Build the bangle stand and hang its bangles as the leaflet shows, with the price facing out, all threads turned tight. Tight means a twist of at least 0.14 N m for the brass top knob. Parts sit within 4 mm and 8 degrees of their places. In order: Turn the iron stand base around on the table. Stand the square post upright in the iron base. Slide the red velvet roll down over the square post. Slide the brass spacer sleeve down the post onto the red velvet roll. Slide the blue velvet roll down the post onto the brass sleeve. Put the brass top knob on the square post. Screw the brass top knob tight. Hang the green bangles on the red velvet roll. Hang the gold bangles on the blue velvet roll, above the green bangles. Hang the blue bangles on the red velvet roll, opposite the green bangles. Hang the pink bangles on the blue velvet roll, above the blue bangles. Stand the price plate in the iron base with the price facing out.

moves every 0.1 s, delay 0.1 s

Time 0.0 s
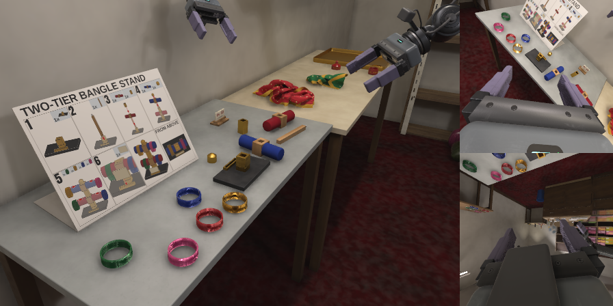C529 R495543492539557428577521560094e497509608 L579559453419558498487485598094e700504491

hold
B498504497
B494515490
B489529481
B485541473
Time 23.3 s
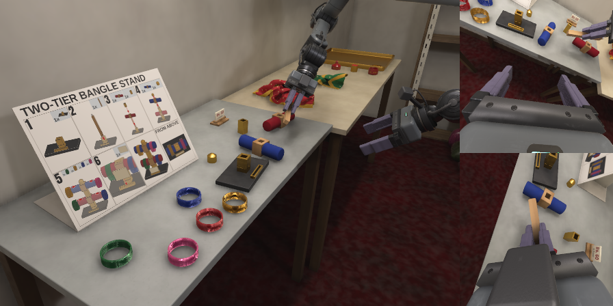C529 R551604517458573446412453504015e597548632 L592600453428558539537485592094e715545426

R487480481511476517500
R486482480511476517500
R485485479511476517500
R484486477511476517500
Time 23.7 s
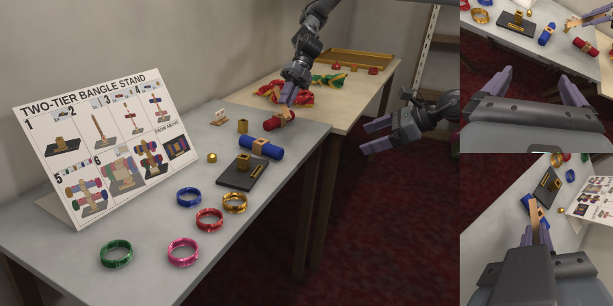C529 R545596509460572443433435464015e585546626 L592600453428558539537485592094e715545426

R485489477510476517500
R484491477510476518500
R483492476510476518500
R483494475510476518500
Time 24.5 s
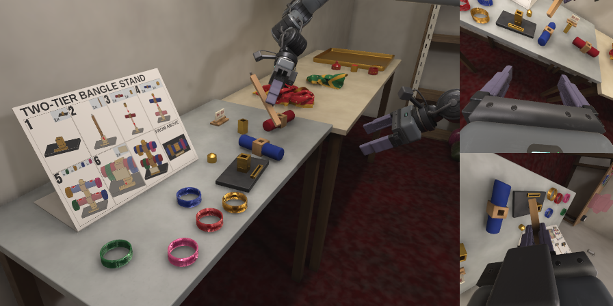C529 R530590487465570438519440422015e566540606 L592600453428558539537485592094e715545426

R483502476509476519500
R484503476509476519500
R484505476509477520500
R484507476508478520500
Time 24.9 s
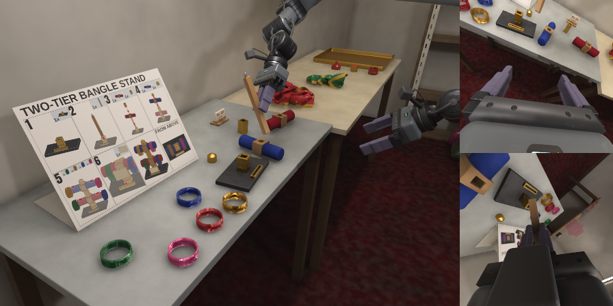C529 R522591476468569435561463430015e559535595 L592600453428558539537485592094e715545426

R484509477508478519500
R485511479507480518500
R488511482506484515500
R492511487504489510500
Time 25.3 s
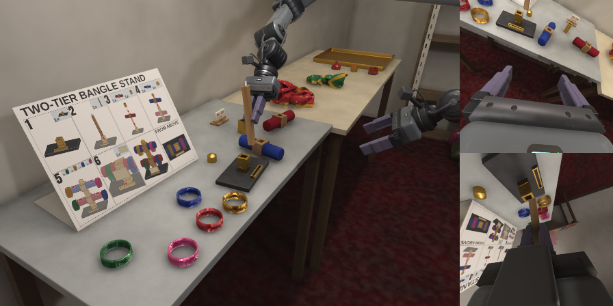C529 R515596466469568433587492452015e555532583 L592600453428558539537485592094e715545426

R495507492502494505500
R498504496501498502500
R499502499
hold
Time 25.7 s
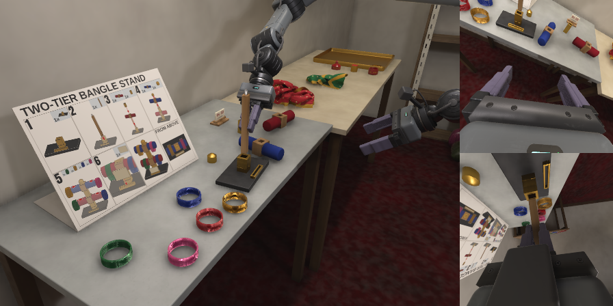C529 R513598463470568433591500459015e555531580 L592600453428558539537485592094e715545426

hold
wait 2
R500501500
R500503499
R500504498500500501500
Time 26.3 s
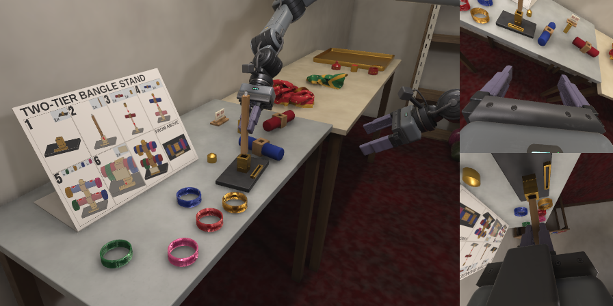C529 R513599463470568433591500459015e555531580 L592600453428558539537485592094e715545426

R500505499
R500505500
R500505500
R500506500
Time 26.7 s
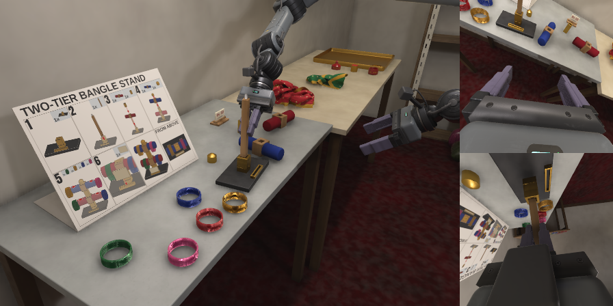C529 R513601462469567433591501459015e556532579 L592600453428558539537485592094e715545426

R501506500
R500506500
R500506500
R500505500
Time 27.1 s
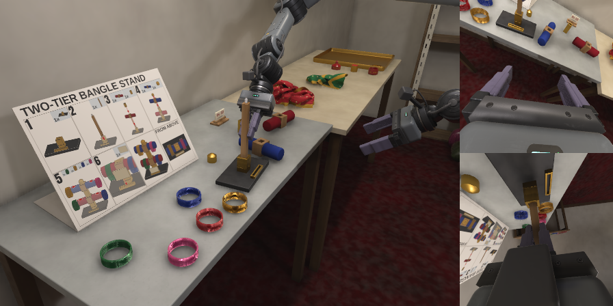C529 R513604462469567433591501459015e557533578 L592600453428558539537485592094e715545426

R500505500
R500505500
R500506500
R500506500
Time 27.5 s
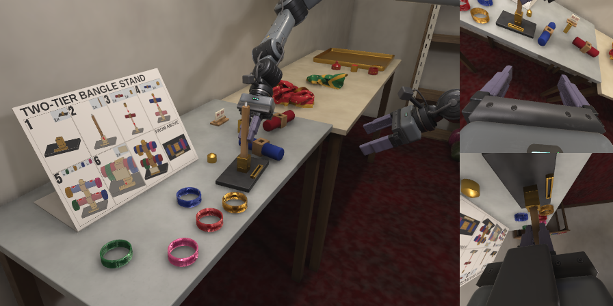C529 R513607462469567433591501459015e557534577 L592600453428558539537485592094e715545426

R500505500
R500505500
R500505500
R500505500
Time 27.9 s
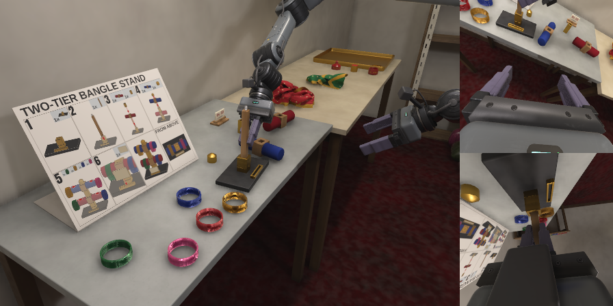C529 R513609462469567433591500459015e558535576 L592600453428558539537485592094e715545426

R500507501500500500500
R500500500
hold
hold
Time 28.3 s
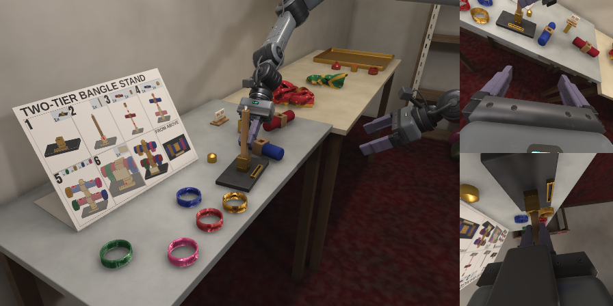C529 R513609462469567433591500459015e558535576 L592600453428558539537485592094e715545426

hold
hold
hold
R500500500500500500521
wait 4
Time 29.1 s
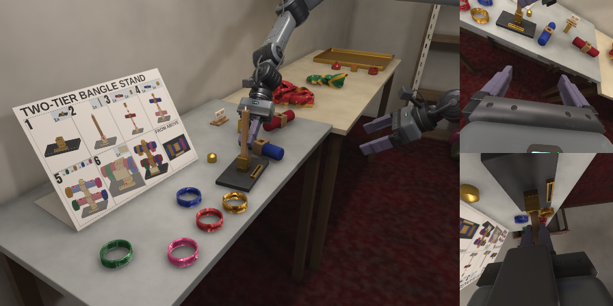C529 R513609462469567433591500459026e558535576 L592600453428558539537485592094e715545426

hold
hold
hold
hold
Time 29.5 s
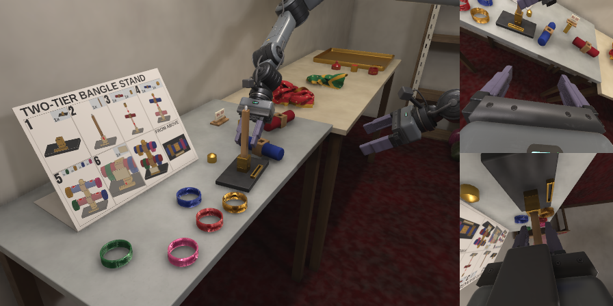C529 R513609462469567433591500459036e558535576 L592600453428558539537485592094e715545426

hold
hold
hold
hold
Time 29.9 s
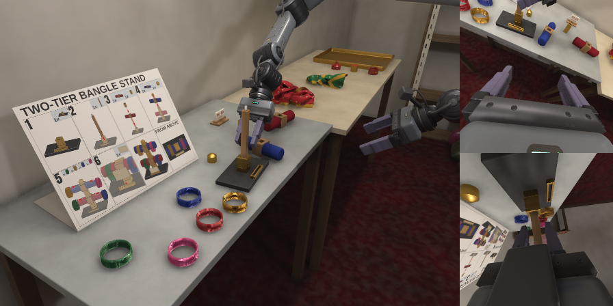C529 R513609462469567433591500459036e558535576 L592600453428558539537485592094e715545426

hold
hold
hold
R500499502
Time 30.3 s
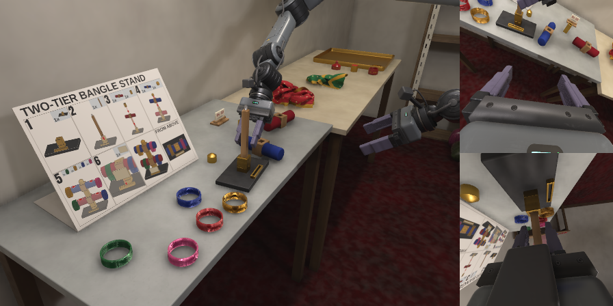C529 R513609462469567433591500459036e558535576 L592600453428558539537485592094e715545426

R501497504
R503492508
R507487513
R510481522
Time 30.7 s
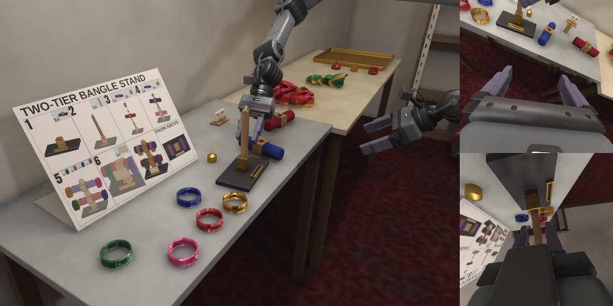C529 R515605466469567433591501459036e557534582 L592600453428558539537485592094e715545426

R512478529
R514480534501501499500
R517484538502502498500
R519488542502503498500
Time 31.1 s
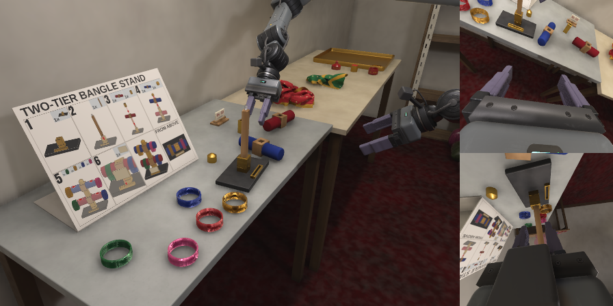C529 R521596481469569434590500457036e556530600 L592600453428558539537485592094e715545426

R519493544502505498500
R519497546503505498500
R519499546503505498506
R519502545503505498500
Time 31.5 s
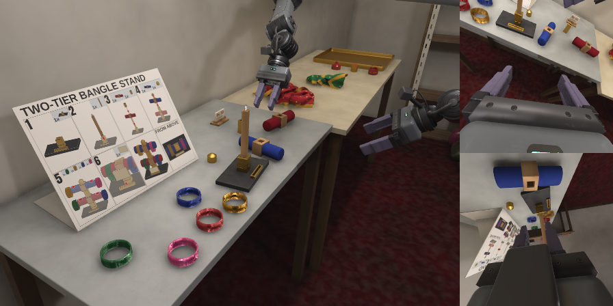C529 R530594501466572440587499450036e559525618 L592600453428558539537485592094e715545426

R519505545503505498512
R519506545503505498500
R519508546503505498506
R519510545502505498500
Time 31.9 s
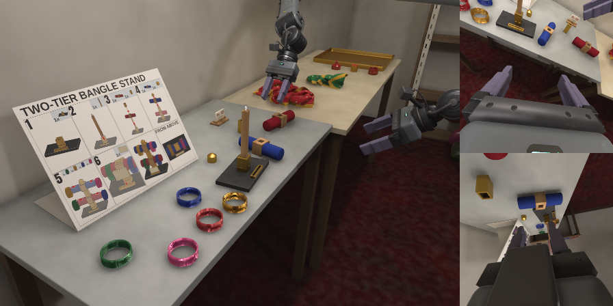C529 R539596522464576446583499444054e566519634 L592600453428558539537485592094e715545426

R518513544502505498506
R518516543503505498500
R517519542503505498506
R515524538503505499500
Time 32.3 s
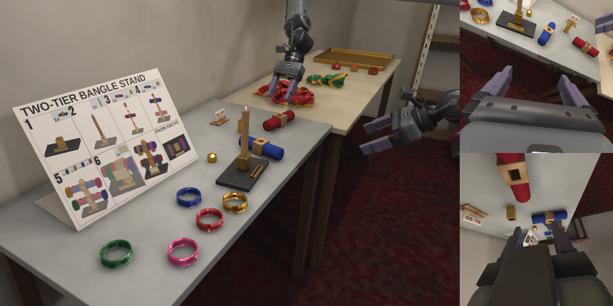C529 R547603541462579452578499437066e573512645 L592600453428558539537485592094e715545426

R513526532502505499506
R510525523502504499500
R506521515
R503514508
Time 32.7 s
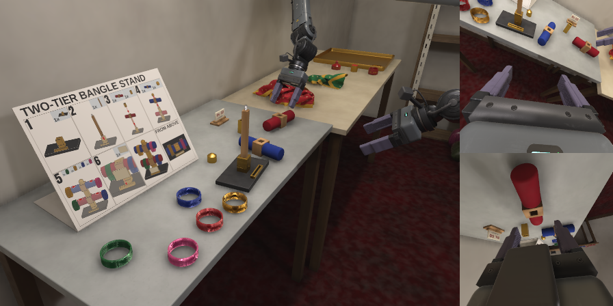C529 R551614552460581456574500433072e576513647 L592600453428558539537485592094e715545426

R501507503500501500500
hold
hold
R500500500
hold
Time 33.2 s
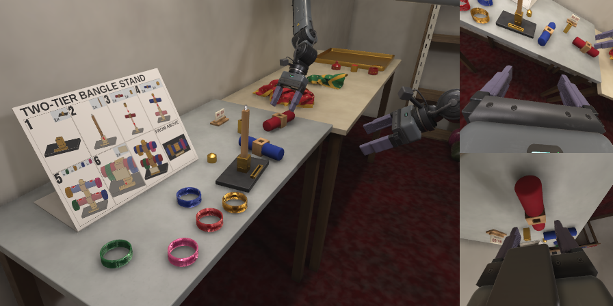C529 R552616553460581456574500432072e577514647 L592600453428558539537485592094e715545426

hold
R500502499
R499506498
R498513496
R497519495501500499500
R498521496
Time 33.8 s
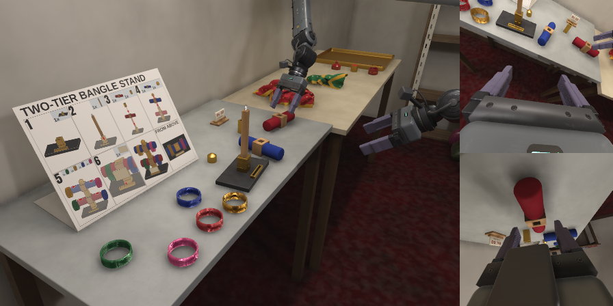C529 R551620552460581457574500432072e576518644 L592600453428558539537485592094e715545426

R498519498
R500514500
R500508500
hold
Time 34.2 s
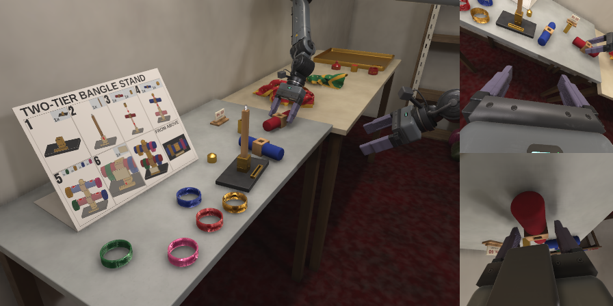C529 R551628551461581457574500432072e576523642 L592600453428558539537485592094e715545426

hold
R500500501500500500460
R500500501500500500460
R500500500500500500460
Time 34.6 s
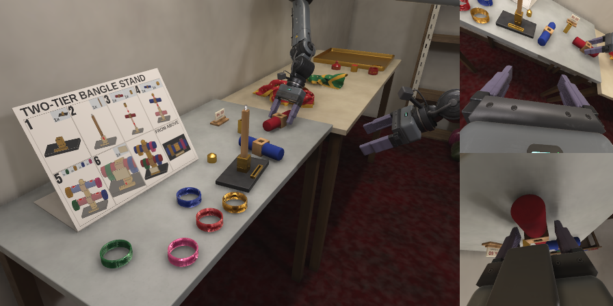C529 R550628551461581457574500432072e576523642 L592600453428558539537485592094e715545426

hold
hold
R500500500500500500460
R500500500500500500460
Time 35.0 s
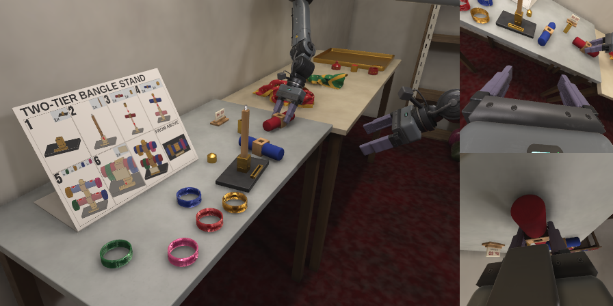C529 R550628551461581457574500432044e576523642 L592600453428558539537485592094e715545426

R500500500500500500490
R500500500500500500490
R500500500500500500490
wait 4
R500498500
R500494500
R499485499
R499476498500499500500
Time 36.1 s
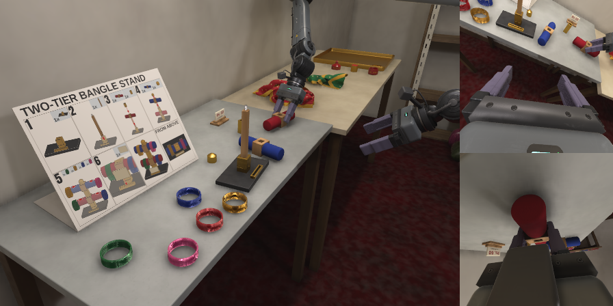C529 R551626551461581457574500432044e576521643 L592600453428558539537485592094e715545426

R498466495500498500500
R497458493500498500500
R496454490500497500500
R494454486500496500500
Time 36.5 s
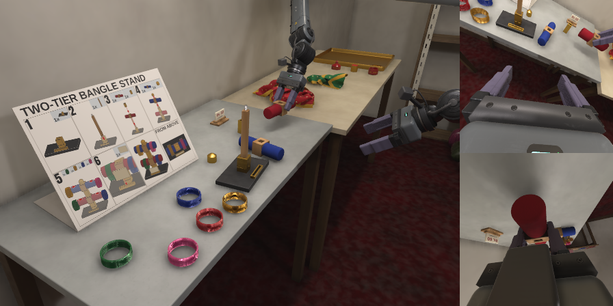C529 R550610549462581456575500434044e575511647 L592600453428558539537485592094e715545426

R492455481500496500500
R491457477500496500500e488489494
R489460474500497500500e484495487
R487463470500497500500
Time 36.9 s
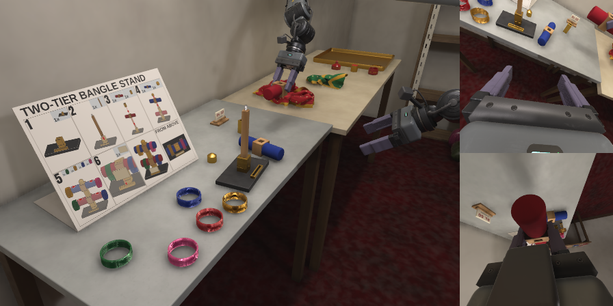C529 R546590540464581454579500439044e570506644 L592600453428558539537485592094e715545426

R486467467500496499500
R485470464500496499500
R484474462501496500500
R483478460501496501500
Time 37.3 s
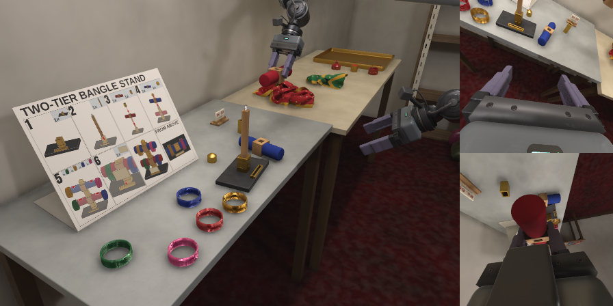C529 R540576525468582452583500444044e559510631 L592600453428558539537485592094e715545426

R483481458500497500500
R482484457500497500500
R482487456500496500500
R482490455500496500500
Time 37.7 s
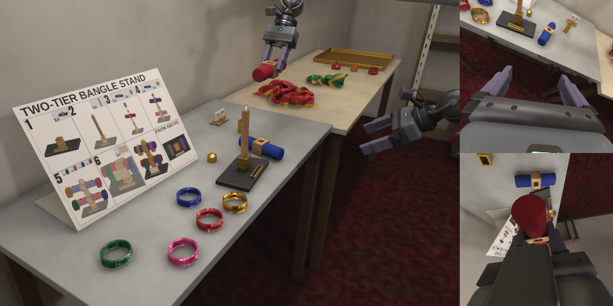C529 R532568506470582451586500448044e550513612 L592600453428558539537485592094e715545426

R481493455500497500500
R481497455499497501500
R481500455499496501500
R481503456500496500500
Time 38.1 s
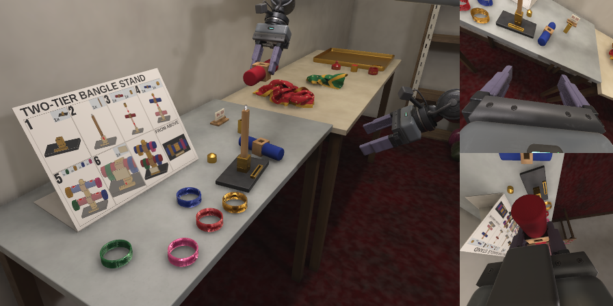C529 R523566485473582449588500453044e546514592 L592600453428558539537485592094e715545426

R482507458500497500500
R484511461499497501500
R487513470499498501500
R490512479
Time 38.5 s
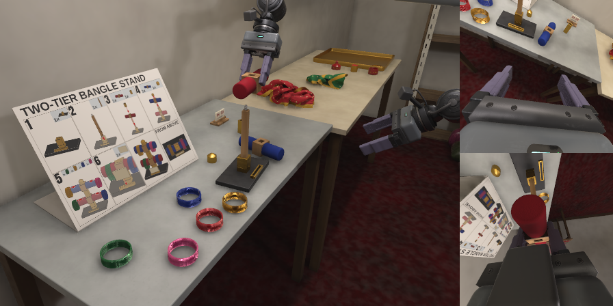C529 R516569467476582448591500458044e546514575 L592600453428558539537485592094e715545426

R494508488500499500500
R497504495
hold
hold
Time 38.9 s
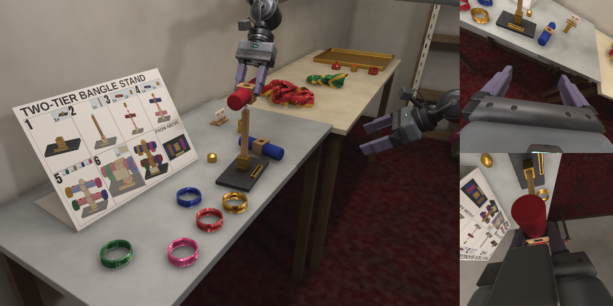C529 R513572462477582448591500459044e547514571 L592600453428558539537485592094e715545426

hold
R500500500
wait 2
R500501500
R500503500499500500500
R500505499
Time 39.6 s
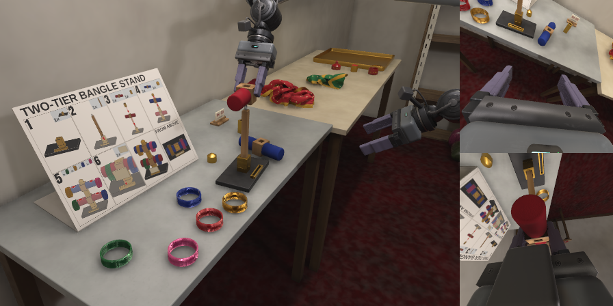C529 R513573462476582447591500459044e547514572 L592600453428558539537485592094e715545426

R499505500
R500505500
R500505500
R500505500
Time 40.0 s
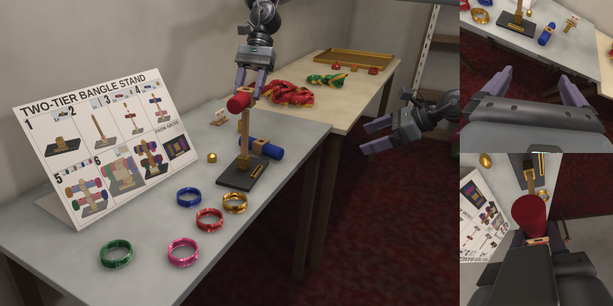C529 R513575462477581447591500459044e547515572 L592600453428558539537485592094e715545426

R500505500
R500506500
R500506500
R500505500
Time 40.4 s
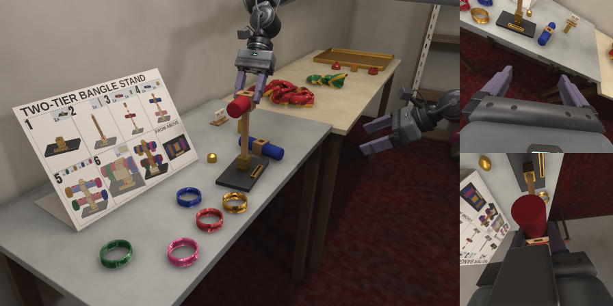C529 R513578462477581447591499459044e548516572 L592600453428558539537485592094e715545426

R500504500
R500503500
hold
hold
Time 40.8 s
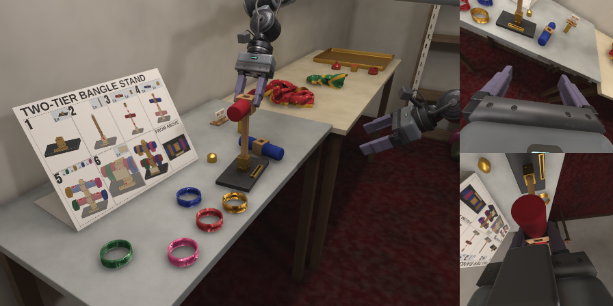C529 R513580462477581447591499459044e548517571 L592600453428558539537485592094e715545426

hold
R500503500
R500507500
R500516500
R500525500
